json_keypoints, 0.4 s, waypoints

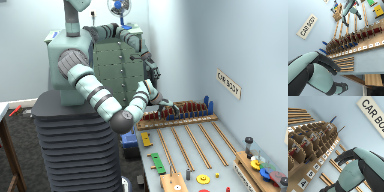R 445 -131 58, 5 0 -100, 100 8 5, 67, tips 12 -1 104, 18 79 105, 4 79 105. L 407 192 137, 0 0 -100, -70 71 0, 30, tips 12 -18 105, 18 -60 106, 4 -61 105. Base. Camera 265 -1309 751, 5 90 -43, 100 -8 -5
{"right": {"points": [439.2, -132.0, 177.4, 401.9, -134.9, 55.3, 488.9, -128.0, 59.8], "thumb": [12.2, -0.9, 104.1], "index": [17.7, 79.1, 105.2], "middle": [3.5, 79.0, 105.0]}, "left": {"points": [407.3, 192.5, 257.1, 389.8, 210.1, 137.1, 424.9, 174.7, 137.2], "thumb": [12.5, -18.0, 104.8], "index": [17.9, -60.2, 106.0], "middle": [3.6, -60.5, 105.5]}, "base": [0.0, 0.0, 0.000]}

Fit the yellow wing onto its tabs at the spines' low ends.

{"right": {"points": [331.1, -186.4, 141.0, 289.3, -190.3, 20.4, 376.5, -183.1, 21.7], "thumb": [12.3, -0.8, 104.1], "index": [17.6, 79.4, 105.2], "middle": [3.6, 79.3, 105.0]}, "left": {"points": [407.3, 192.2, 257.0, 389.7, 209.9, 137.0, 424.8, 174.3, 137.0], "thumb": [12.2, -18.1, 104.8], "index": [17.9, -60.3, 106.0], "middle": [3.9, -60.9, 105.4]}, "base": [0.0, -0.1, 0.000]}
